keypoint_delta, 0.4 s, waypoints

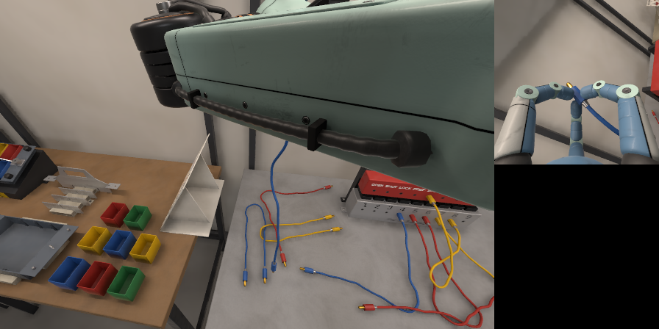R 136 39 372, 81 -7 59, 6 100 4, 14, tips 0 -13 132, 14 7 132, -14 7 132. Base. Camera 1565, 0 66 75, 100 0 0

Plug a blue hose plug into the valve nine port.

R500499500501512500499485499t500501500i488498492m513498492 B500500500
